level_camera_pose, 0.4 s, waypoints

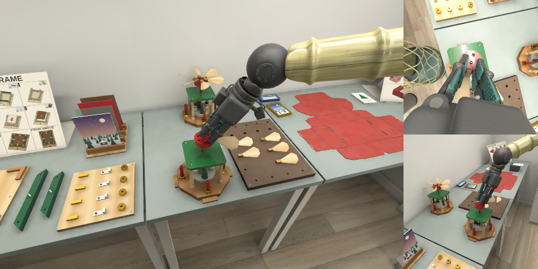R 24 358 423, -48 86 13, 29 2 96, 19. Camera 574, 0 66 75, 100 0 0
R506589356452586513529502596019

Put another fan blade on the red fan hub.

R507584356452587513529502596023
